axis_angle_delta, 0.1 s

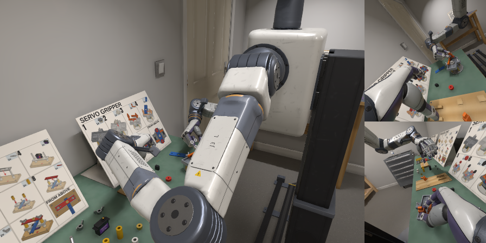R 334 -42 89, -71 33 -63, 43 90 -1, 0, tips 15 36 124, 16 57 126, 6 45 63, -10 43 56, -22 42 51. L 402 220 160, 13 -38 -91, -29 87 -40, 96, tips 15 12 123, 21 -106 124, 4 -106 125, -13 -107 122, -28 -104 102. Base. Camera -71 757 596, 48 -78 -39, -86 -52 -1

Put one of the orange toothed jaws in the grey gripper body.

right position: 0.1 0.0 -0.1; rotation: 0.33 0.75 0.58 0.9; gripper: 0.0; thumb: 0.2 1.3 -0.5; index: 0.3 -1.3 -0.5; middle: 0.0 0.0 0.0; ring: 0.0 0.0 0.0; little: 0.0 0.0 0.0
left position: 0.0 0.0 0.0
base: 0.0 0.0 0.0
